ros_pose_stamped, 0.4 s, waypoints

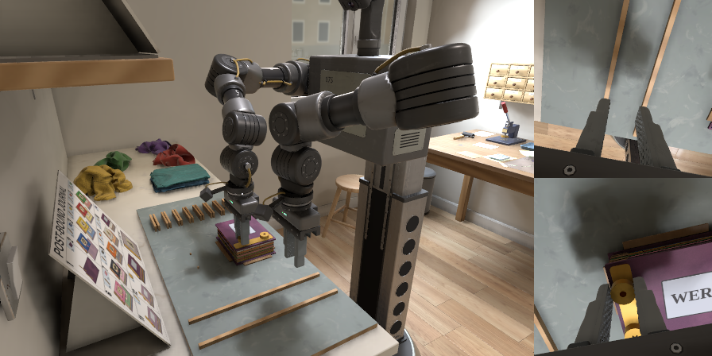R 489 65 904, 0 0 -100, 1 -100 0, 24. L 456 265 952, 0 0 -100, 0 -100 0, 29. Base. Camera 790 785 1371, -43 -83 -36, -88 47 -1
right_pose: {position: {x: 0.4895, y: 0.0652, z: 0.9039}, orientation: {x: 1.000, y: 0.005, z: 0.000, w: 0.001}}
right_gripper: {position: 0.0236}
left_pose: {position: {x: 0.4559, y: 0.2653, z: 0.9525}, orientation: {x: 1.000, y: 0.001, z: -0.001, w: 0.000}}
left_gripper: {position: 0.0288}
base: {forward: 0.0000, left: 0.0000, turn_left: 0.000}

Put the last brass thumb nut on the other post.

right_pose: {position: {x: 0.4896, y: 0.0653, z: 0.8997}, orientation: {x: 1.000, y: 0.005, z: 0.001, w: 0.001}}
right_gripper: {position: 0.0000}
left_pose: {position: {x: 0.4562, y: 0.2651, z: 0.9523}, orientation: {x: 1.000, y: 0.001, z: -0.001, w: 0.000}}
base: {forward: 0.0000, left: -0.0001, turn_left: 0.000}
